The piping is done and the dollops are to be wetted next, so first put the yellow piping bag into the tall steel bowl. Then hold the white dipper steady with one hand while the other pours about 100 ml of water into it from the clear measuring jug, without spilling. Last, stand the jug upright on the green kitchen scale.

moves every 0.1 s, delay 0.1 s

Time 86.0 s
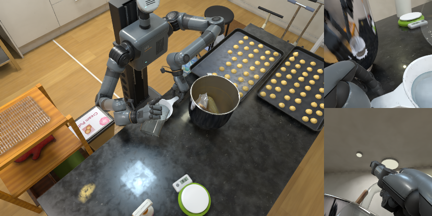C556 R508725396597522511525409467000t568595579i525542560m506542554r486542548e415788457 L526762442476594476429500570014t517475623i525433625m506456567r487458559e583708534

Lm500500503r500501503
Lt501494499i499506499
Lt501492499i499508498m500500499r500500499
Lm500500497r500500497
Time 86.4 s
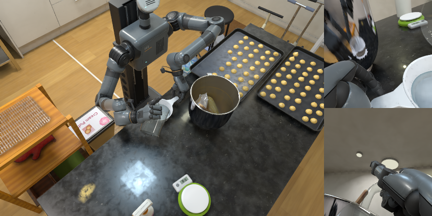C556 R508725396597522511525409467000t568595579i525542560m506542554r486542548e415788457 L526762442476594476429500570014t516474623i525433625m506456569r487459561e583708534

Lt502492499
Lm500500497r500499498
Lt502494499i500506499
Lt502495499i500505499m500500499
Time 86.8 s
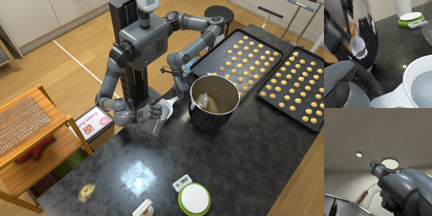C556 R508725396597522511525409467000t568595579i525542560m506542554r486542548e415788457 L526762443476594476429500570013t517474624i525433625m506456565r487458558e583708534

Lt501496499i499504499m500500501r500500501
Lt501497499i500503499m500500503r500501502
Lt501498500m500500504r500501503
Lt501497499m500500504r500501503
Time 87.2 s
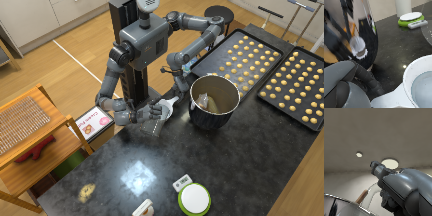C556 R508725396597522511525409467000t568595579i525542560m506542554r486542548e415788457 L526762442476594476429500570014t517475623i525432625m506456568r487459560e583708534

Lt501494499i499505499m500500502
Lt501491498i499508498m500500499r500500499
Lm500500497r500500497
hold
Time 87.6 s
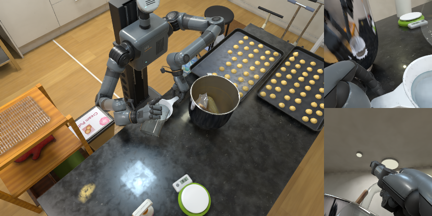C556 R508725396597522511525409467000t568595579i525542560m506542554r486542548e415788457 L526762442476594476429500570013t516474623i525433625m506456568r487459560e583708534

Lt502492499m500500497r500499497
Lm500500497
hold
hold
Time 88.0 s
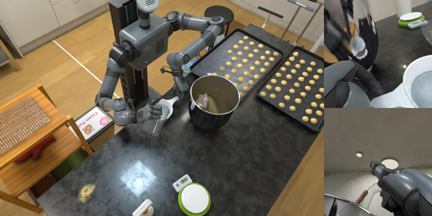C556 R508725396597522511525409467000t568595579i525542560m506542554r486542548e415788457 L526762443476594476429500570013t516474624i525433625m506456565r487458557e583708534

Lt502495499i500506499m500499500
Lt502496499i500505499m500500501r500500501
Lt502497499i500504499m500500502r500500502
Lm500500503r500501503
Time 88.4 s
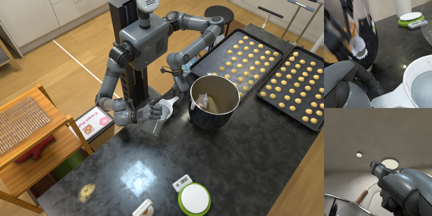C556 R508725396597522511525409467000t568595579i525542560m506542554r486542548e415788457 L526762443476594476429500570014t517475623i525433625m506456565r487458558e583708534

Li500503499m500500504r500501503
Lt501493499i499506499
Lt501492498i499508498m500500499r500499499
Lm500500497r500499498
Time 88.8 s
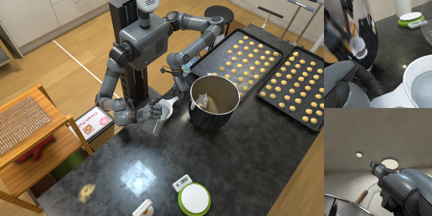C556 R508725396597522511525409467000t568595579i525542560m506542554r486542548e415788457 L526762443476594476429500570013t517474623i525433625m506456568r487459561e583708534

Lr500499497
Lm500500497
Lt502492499m500499498r500499498
hold
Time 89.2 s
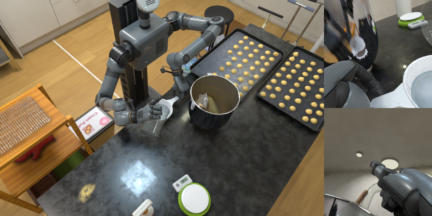C556 R508725396597522511525409467000t568595579i525542560m506542554r486542548e415788457 L526762442476594476429500570013t517474623i525433625m506455564r487458558e583708534

hold
hold
Lt502493499i500507499
Lt502494499i500506499
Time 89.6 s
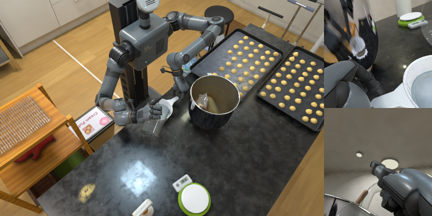C556 R508725396597522511525409467000t568595579i525542560m506542554r486542548e415788457 L526762443476594476429500570014t517474623i525433625m506455564r486457557e583708534

Lt501495499m500501501r500501501
Lt501497499i499504499m500501502r500501502
R500499501499500501500 Li500503499m500501503r500501503
Lt501498499i500502499m500500504r500501503
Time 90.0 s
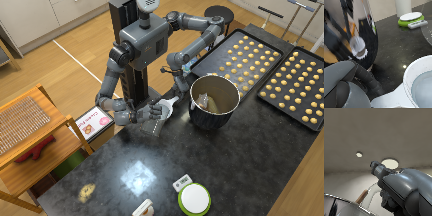C556 R508725396597523511525409467000t568595579i525542560m506542554r486542548e415788457 L526762442476594476429500570014t517475623i525433625m506456566r487458559e583708534

R500499502499500501500 Lm500500504r500501503
Lt501494499i499505499
R500499501499500501500 Lt501491499i499508498m500500499r500500499
R500499501 Lt502491499m500500497r500499497
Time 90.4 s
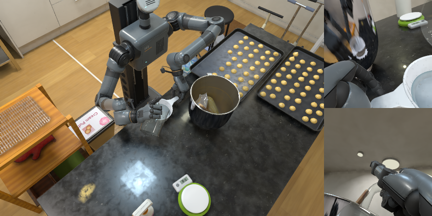C556 R508725397597524511526409468000t568595579i525542560m506542554r486542548e415788457 L526762443476594476429500570013t516474623i525433625m506456569r487459561e583708534

Lt502492499
Lm500500497r500499498
Lt502494499m500500497r500499498
Li500506499m500499498
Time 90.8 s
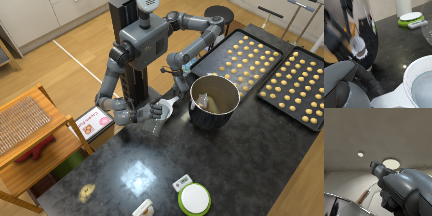C556 R508725397597524510526409468000t568595579i525542560m506542554r486542548e415788457 L526762443476594476429500570013t517474623i525433625m506456565r487458558e583708534

Lt502495499r500501500
Li499505499m500500501r500501501
Lt501497499i499504499m500501502r500501502
Lm500501503r500500502
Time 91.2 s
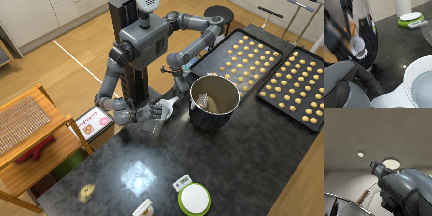C556 R508725397597524510526409468000t568595579i525542560m506542554r486542548e415788457 L526762443476594476429500570014t517474623i525433625m506456565r487458558e583708534

R499499500500500500500 Lt501498500i500503500m500500503r500500503
R499500498502500499500 Lt501496499i499504499m500500503
R498500495504500499500 Lt501494499i499506498m500500501
R497501491507500498500 Lt501495499i499505498
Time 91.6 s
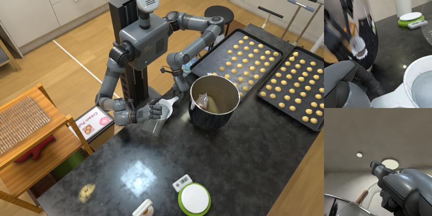C556 R507725396597522511524409465000t568595579i525542560m506542554r486542548e415788457 L526762443476594476429500570014t517475623i525433625m506456569r487458561e583708534

R496501489510500498500
R496502488511500497500 Lt502492499i500507499m500500499r500500499
R496501487511500497500 Lm500500498r500500498
R496500486511500497500 Li499508498m500500497r500500497
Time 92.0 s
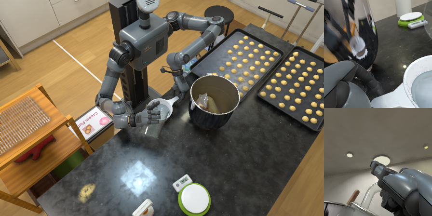C556 R506726390598515514520415451000t568595579i525542560m506542554r486542548e415788457 L526762443476594476429500570013t517474624i525433625m506456568r487458560e583708534

R495498486511500497500 Lt501494499i499507498
R495496486511500497500e495494496 Lt501495499i499505499m500499499
R495494486511500497500e493493495 Lt501496499i499503499m500500501r500500501
R495494486511500497500e494493495 Lt502497499i500503499m500500502r500500502
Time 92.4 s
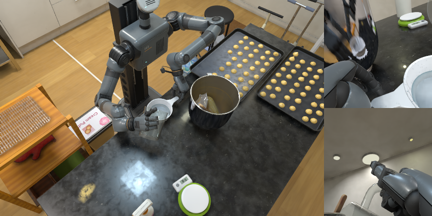C556 R503724384598507516516424437000t568595579i525542560m506542554r486542548e414786456 L526762442476594476429500570014t517474624i525433625m506456566r487458558e583708534

R496495488510501497500e495494496 Li500502499m500500503r500500503
R497497491507501498500e495495498 Li500504499m500500503r500501503
R498498495504500499500e496497498 Lt501493499i499507499
Re498498499 Lt501492499i499508498m500500499r500500498
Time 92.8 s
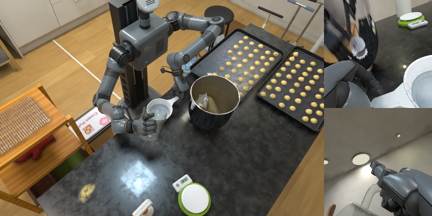C556 R502723380599501516513431429000t568595579i525542560m506542554r486542548e412785454 L526762443476594476429500570014t517475623i525433625m506456569r487459562e583709534

Lm500500497
Lt501493499
Lt501495499i499505499m500500498r500499498
Li499504499r500499499
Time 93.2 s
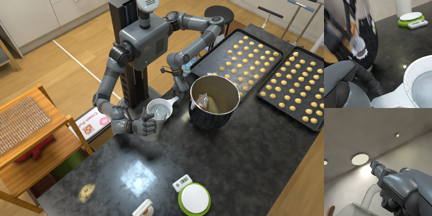C556 R502723380599501516513431429000t568595579i525542560m506542554r486542548e412784454 L526762442476594476429500570013t517474624i525433625m506456566r487458559e583708534

Lt501496499m500500501r500500501
Lt501497499i500503499m500500502r500501502
Lm500500503r500501503
R500500499502500501500 Lt501496499i499504499
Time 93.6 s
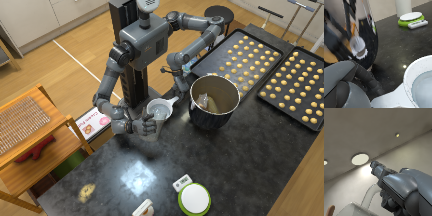C556 R502723380599501516513431429000t568595579i525542560m506542554r486542548e412784454 L526762442476594476429500570014t517475623i525433625m506456568r487459560e583708534

R500502496505500501500 Lt501492499i499507499m500500501r500499500
R500505492508501501500 Li499508498m500500498r500499498
R500506489511501501500 Lm500500497r500500497
R500507487513501501500 Lt502494499i500506498r500499497
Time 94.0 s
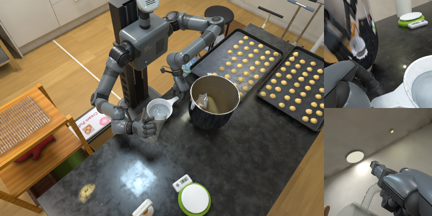C556 R502725376599500516513439422000t568595579i525542560m506542554r486542548e409781454 L526762442476594476429500570013t516474624i525433625m506456567r487458559e583708534

R500509486514501502500 Lt501496499i500504499r500500499
R499509485515501502500 Lt500499500i500501500m500500501r500500501
R499509485516501502500 Lt500501500i500499500m500500502r500500502
R500509485516501502500e482471492 Lt500501500i500499500
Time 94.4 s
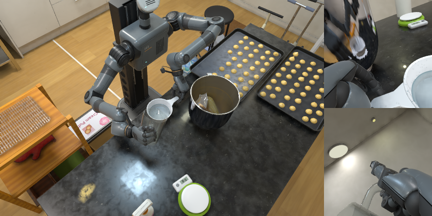C556 R502729370599498515513459410000t568595579i525542560m506542554r486542548e402773451 L526762442476594476429500570015t516475624i525432625m506456567r487458559e583708534

R500509485515501502500e483469492 Lt500502500i500498500r500500501
R500509485515501501500e485466491 Lt500503500i500498500
R500509485515501501500e487465492 L500499500t500507500i500494500m500500502r500501502
R499509485515501502500e491466491 L500497501t500512500i501489500m500500504r500501504
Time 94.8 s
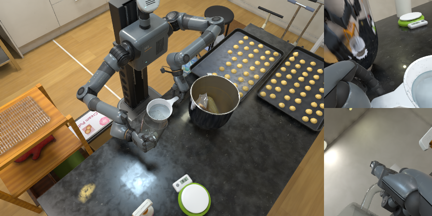C556 R502733363599496513512480403000t568594579i525542560m506542554r486542548e396760448 L526762442476594476429500570020t516479624i526429625m506456568r487458561e583708534

R499511486514501502500e494472493 L500493502i501490500m500500505r500501505
R498514489512501500500e497484496 L501486503t501507500m500500504r500501504
R497516492509500499500e501499499 L502478504m500500503
R496519495505500498500e504515503 L503471505i500499500
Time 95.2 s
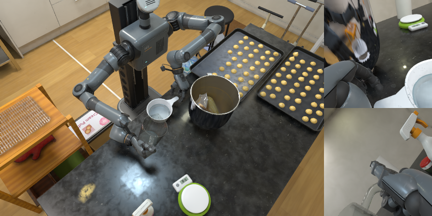C556 R501739358599493511511498401000t568594579i525542560m506542554r486542548e395755446 L526756443476594475429500570035t517489624i527419625m506456574r487460566e583706536

R497520498503500497500e507524505 L503468507r500500501
R498519499e507524506 L504465509
R498515500501500499500e507519505 L505463511
R499511501e504512504 L507461513
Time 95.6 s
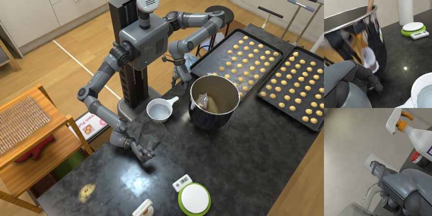C556 R500748357599490511511500401000t568594579i525542560m506542554r486542548e399766449 L528741447476594475429500570035t517489624i527419625m506456574r487460567e584700541

R500507501e502506502 L508459515
R500505501500500500500e501502501 L509458517
R499503500m500502499r500501499e500500501 L509458518
R498502500i500501514m500500516r501497515e498499501 L508462516
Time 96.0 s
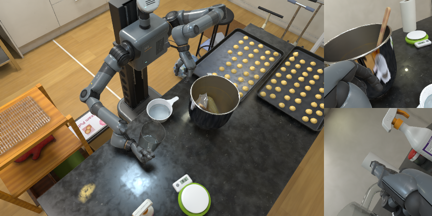C556 R500750357599489511511499401000t568594579i525542560m506542554r486542548e400769450 L532722454476594475429500570035t517489624i527419625m506456574r487460567e585695549

R497503500i501517535m500512541r500507539e497498501 L507469513
R495503500500500502500i502536541m500537552r498535554e496498502 L505479509
R494504500i503536529m500541539r497540541e495498503 L503487505
R493504501500500503500e495498503
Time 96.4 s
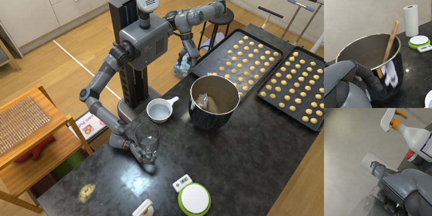C556 R498752357599491511511500401000t567595579i526571602m506570607r485566602e399768450 L534712459476594475429500570035t517489624i527419625m506456574r487460567e584692553

R492504500500500503500i501510502m500514504r499513503e495498504
R492503500499500503500
R492504500499500503500
R493504501500500502500
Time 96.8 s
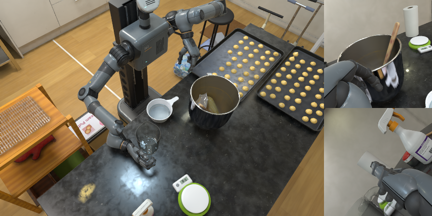C556 R494754357599495511511500401000t567595579i527581604m506584611r484579605e397767452 L534712459476594475429500570035t517489624i527419625m506456574r487460567e584692553

R493504501500500502500
R492504501500500503500
R493503500
R496501500500500502500
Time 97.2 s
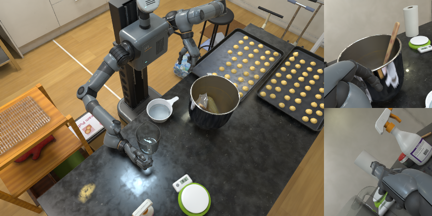C556 R491755358599499511511500401000t567595579i527581604m506584611r484579605e395767453 L534712459476594475429500570035t517489624i527419625m506456574r487460567e584692553

R497501500
hold
hold
hold
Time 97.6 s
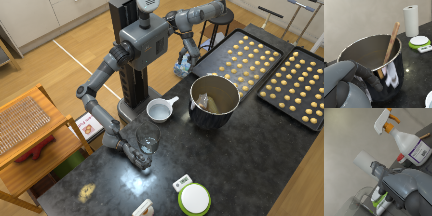C556 R490756358599500511511500401000t567595579i527581604m506584611r484579605e395766453 L534712459476594475429500570035t517489624i527419625m506456574r487460567e584692553

hold
hold
hold
hold
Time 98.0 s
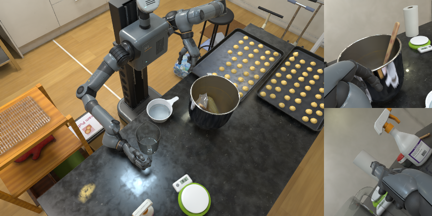C556 R490756358599500511511501401000t567595579i527581604m506584611r484579605e395766453 L534712459476594475429500570035t517489624i527419625m506456574r487460567e584692553

hold
hold
hold
hold
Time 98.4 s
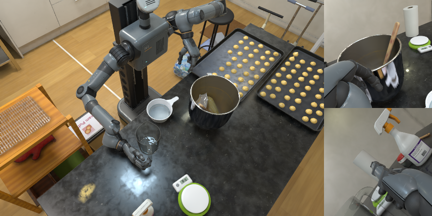C556 R490756358599500511511501401000t567595579i527581604m506584611r484579605e395766453 L534712458476594475429500570035t517489624i527419625m506456574r487460567e584692553

hold
hold
hold
hold
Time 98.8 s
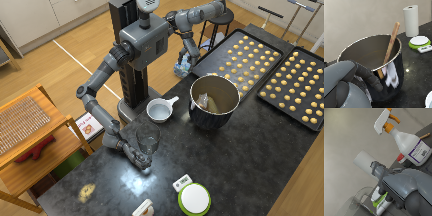C556 R490756358599500511511501401000t567595579i527581604m506584611r484579605e395766453 L534712458476594475429500570035t517489624i527419625m506456574r487460567e584692553

R502500498499498500500
R505500497499495500500
R510500497500492500500
R513500499500490500500
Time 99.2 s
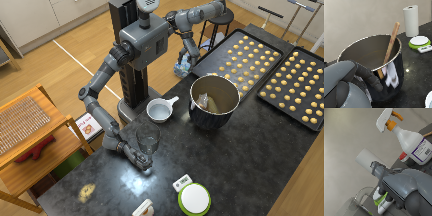C556 R492756357598500518518500402000t567595579i527581604m506584611r484579605e399769451 L534712459476594475429500570035t517489624i527419625m506456574r487460567e584692553

R513500504500489500500
R511500507500489500500
R504499509500491500500
R498499511500493500500
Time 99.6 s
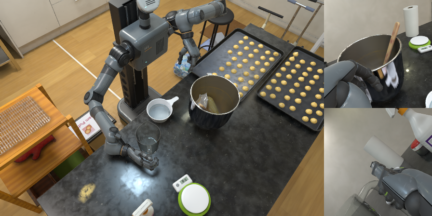C556 R497756360594500533533500406000t567595579i527581604m506584611r484579605e406772447 L535712458476594475429500570035t517489624i527419625m506456574r487460567e584692553

R493500511500495501500
R491500509500496500500
R488500505
R485500502
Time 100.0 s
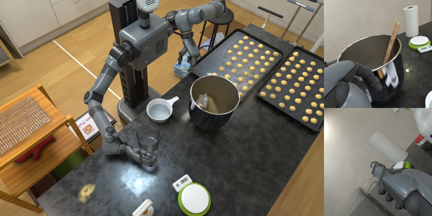C556 R493756364592500539539500408000t567595579i527581604m506584611r484579605e404772449 L534712459476594475429500570035t517489624i527419625m506456574r487460567e584692553

R484500501
R483500501
R483500503500501500500
R484500504i500499501e489498508
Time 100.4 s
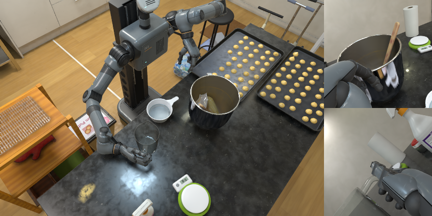C556 R486756364592499538538500408000t567595579i527581604m506584611r484579605e401773452 L534712458476594475429500570035t517489624i527419625m506456574r487460567e584692553

R485500505
R485499506500501500500
R485499507
R485500508
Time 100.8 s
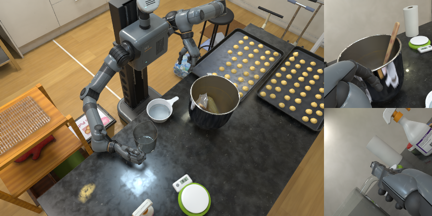C556 R479756367593500537537500407000t567595579i527581605m506584611r484579605e397772456 L534712458476594475429500570035t517489624i527419625m506456574r487460567e584692553

R485500509i500500499
R486500509500501500500
R488500509
R490500508
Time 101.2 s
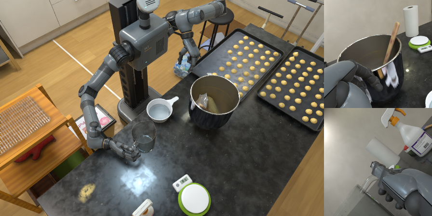C556 R473756371593500536536500407000t567595579i527581604m506584611r484579605e394773461 L534712458476594475429500570035t517489624i527419625m506456574r487460567e584692553

R495500505
R499500501
R504500496
R508500492
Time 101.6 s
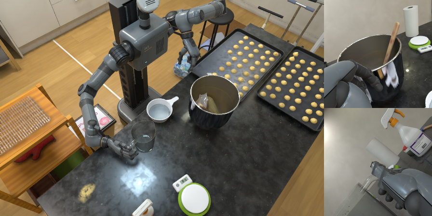C556 R472756371593500536536500407000t567595579i527581604m506584611r484579605e393773461 L534712459476594475429500570035t517489624i527419625m506456574r487460567e584692553

R510500490
R510500490
R508499492
R506499495
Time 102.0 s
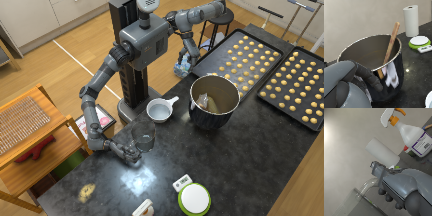C556 R476756367593500536536500407000t567595579i527581604m506584611r484579605e396773457 L534712458476594475429500570035t517489624i527419625m506456574r487460567e584692553

R503500498
hold
hold
R501500501
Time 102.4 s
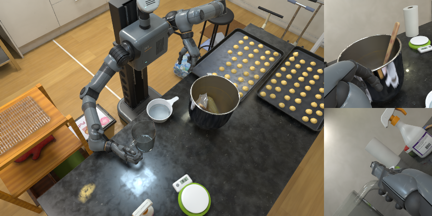C556 R477756366593500536536500407000t567595579i527581604m506584611r484579605e397773456 L534712459476594475429500570035t517489624i527419625m506456574r487460567e584692553

R502500502i499492497m500492496r501492496
R502500502i499487493m500486492r501486493e497497501
Ri499488493m500486492r501487492
Ri499489492m500488491r501488491
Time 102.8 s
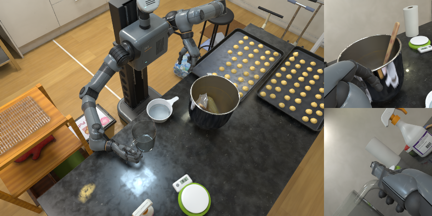C556 R477756367593500536536500407000t567595579i526569598m506572604r485567599e396772456 L534712458476594475429500570035t517489624i527419625m506456574r487460567e584692553

Ri499490491m500489490r501490490
Ri499492491m500491490r501491490
Ri500493490m500492489r500493489
Ri500494490m500493489r500494489
